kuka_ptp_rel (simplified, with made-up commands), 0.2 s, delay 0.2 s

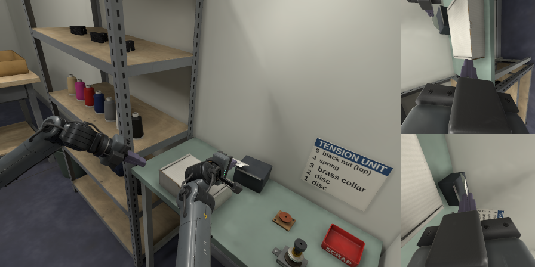R joints 40 21 -55 83 14 -43 -47, 736 -91 951, 94 10 -32, 32 4 95, 0. L joints 5 17 -7 126 -58 -58 -35, 507 121 948, 72 -37 -59, -52 27 -81, 0. Torso joints 398. Base. Camera 162 -410 1440, 66 55 -51, 67 -73 9

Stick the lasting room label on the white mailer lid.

R: PTP_REL {A1 0.80, A2 -2.20, A3 -6.68, A4 2.17, A5 12.06, A6 -5.05, A7 -5.19}
L: GRIP(1.2)
